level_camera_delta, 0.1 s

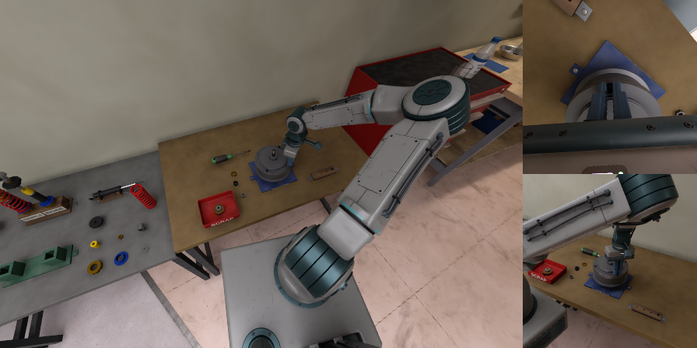R 123 679 530, -1 100 0, -40 -1 -92, 7. Base. Head -12 55. Camera 797, 0 82 57, 100 0 0

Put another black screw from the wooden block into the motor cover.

R500502500500500500493 B500500500 E500500
